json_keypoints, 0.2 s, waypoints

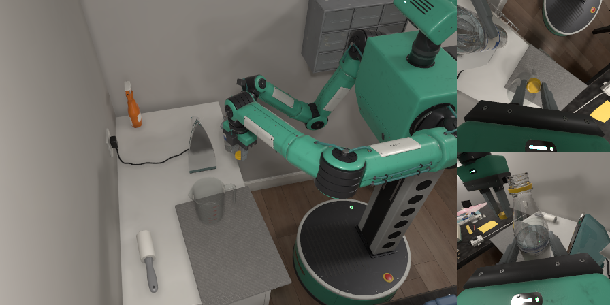R 605 -146 262, 61 75 -27, 77 -64 -1, 59. L 611 0 284, 0 0 -100, -49 87 0, 31. Camera 821 832 1237, -14 -66 -74, -98 22 -1
{"right": {"points": [532.1, -235.6, 293.4, 574.9, -120.9, 262.1, 635.7, -171.0, 261.1]}, "left": {"points": [611.1, -0.2, 404.2, 598.7, 21.6, 284.2, 623.5, -22.5, 284.3]}}

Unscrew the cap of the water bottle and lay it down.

{"right": {"points": [531.7, -212.8, 317.0, 593.4, -108.1, 285.9, 641.9, -162.4, 284.8]}, "left": {"points": [616.9, 48.3, 375.5, 611.8, 68.5, 255.4, 622.7, 27.1, 255.6]}}
